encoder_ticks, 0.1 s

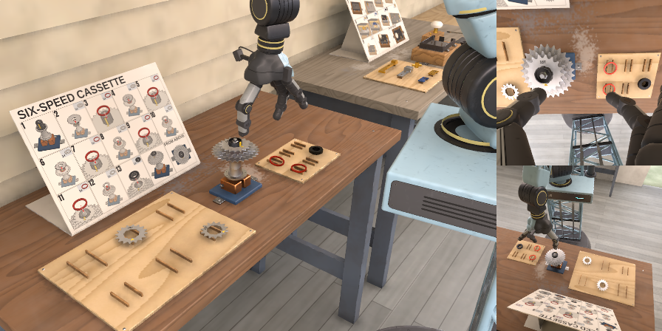R joints -32 20 -37 133 25 28 78, 538 -12 178, 9 -1 -100, -23 -97 -1, 100, tips 0 -67 176, 30 124 157, 0 56 178, -30 124 157. Torso joints 550. Camera 19 995 693, 42 -76 -50, -87 -49 0
1687,2273,1628,3564,2337,2362,2935,100,0,-67,176,30,124,157,0,56,178,-30,124,157,550

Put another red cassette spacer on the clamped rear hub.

1709,2270,1629,3578,2346,2356,2920,81,0,-58,176,30,124,157,0,45,175,-30,124,157,550
